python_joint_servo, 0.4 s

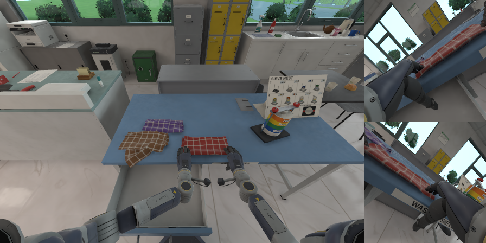R joints 107 25 -123 84 -72 -11 98, 520 -259 782, 58 0 -82, 82 0 58, 96, tips 15 -11 123, 21 104 125, 4 106 125, -13 106 122, -27 102 103. L joints 12 19 -79 70 -59 -58 98, 520 -28 782, 58 0 -82, -82 0 -58, 96, tips 15 12 123, 20 -103 125, 4 -106 125, -13 -106 122, -28 -104 103. Torso joints 613. Base. Head 0 44. Camera 114 -1 1478, 72 0 -70, 0 -100 0
right.servo_j([1.868, 0.435, -2.145, 1.465, -1.261, -0.189, 1.707])
right.gripper.move(0.096)
right.move_thumb(0.015, -0.011, 0.123)
right.move_index(0.021, 0.104, 0.125)
right.move_middle(0.004, 0.106, 0.125)
right.move_ring(-0.013, 0.106, 0.122)
right.move_little(-0.027, 0.102, 0.103)
left.servo_j([0.211, 0.340, -1.385, 1.213, -1.026, -1.009, 1.709])
left.gripper.move(0.096)
left.move_thumb(0.015, 0.012, 0.123)
left.move_index(0.020, -0.103, 0.125)
left.move_middle(0.004, -0.106, 0.125)
left.move_ring(-0.013, -0.106, 0.122)
left.move_little(-0.028, -0.104, 0.103)
torso.move(0.613)
base.move(0.000, 0.000, 0.000)
head.move(0.001, 0.769)

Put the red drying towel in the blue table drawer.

right.servo_j([1.828, 0.498, -2.211, 1.434, -1.666, -0.301, 2.188])
right.gripper.move(0.091)
right.move_thumb(0.015, -0.003, 0.125)
right.move_index(0.021, 0.099, 0.126)
right.move_middle(0.004, 0.104, 0.125)
right.move_ring(-0.013, 0.098, 0.122)
right.move_little(-0.028, 0.098, 0.105)
left.servo_j([0.205, 0.320, -1.414, 1.179, -1.131, -1.046, 1.802])
left.gripper.move(0.079)
left.move_thumb(0.015, -0.009, 0.127)
left.move_index(0.021, -0.095, 0.128)
left.move_middle(0.004, -0.100, 0.126)
left.move_ring(-0.012, -0.098, 0.122)
left.move_little(-0.028, -0.098, 0.105)
torso.move(0.612)
